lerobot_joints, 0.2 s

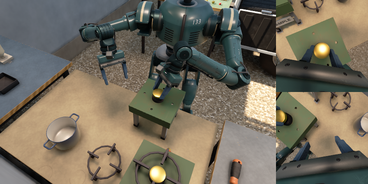R joints 71 62 -48 115 -92 94 10, 454 -256 252, 30 24 -92, 62 -78 0, 84. L joints 73 10 -58 98 -115 99 25, 465 -55 226, 25 -32 -91, -78 -63 0, 51. Torso joints 353. Base. Camera 990 -11 803, -65 -17 -74, -24 97 -2
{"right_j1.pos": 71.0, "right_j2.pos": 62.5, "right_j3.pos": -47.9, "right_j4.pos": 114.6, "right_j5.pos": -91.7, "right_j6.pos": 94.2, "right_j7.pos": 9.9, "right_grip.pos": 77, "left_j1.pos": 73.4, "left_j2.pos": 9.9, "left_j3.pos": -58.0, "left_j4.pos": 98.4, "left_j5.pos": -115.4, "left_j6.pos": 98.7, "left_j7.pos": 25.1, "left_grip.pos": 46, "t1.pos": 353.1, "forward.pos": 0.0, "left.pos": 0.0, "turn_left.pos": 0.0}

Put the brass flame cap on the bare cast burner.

{"right_j1.pos": 70.9, "right_j2.pos": 62.5, "right_j3.pos": -47.9, "right_j4.pos": 114.7, "right_j5.pos": -91.7, "right_j6.pos": 94.2, "right_j7.pos": 9.9, "right_grip.pos": 77, "left_j1.pos": 72.2, "left_j2.pos": 10.5, "left_j3.pos": -58.8, "left_j4.pos": 99.0, "left_j5.pos": -116.2, "left_j6.pos": 97.7, "left_j7.pos": 25.0, "left_grip.pos": 37, "t1.pos": 353.2, "forward.pos": 0.1, "left.pos": 0.1, "turn_left.pos": 0.0}
